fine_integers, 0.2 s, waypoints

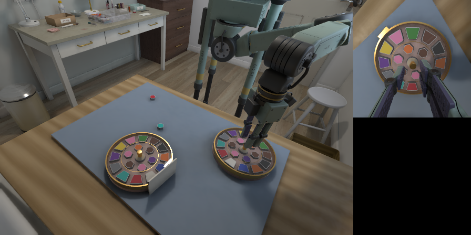R 629 213 871, 0 0 -100, 74 68 0, 30. Base. Camera 1068 176 1257, -68 -32 -66, -47 88 7
62854,21338,87062,-12641,-28755,-5,3003,0,0,0

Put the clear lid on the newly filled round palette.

62897,21364,91027,-12609,-28737,-10,3005,-12,15,1
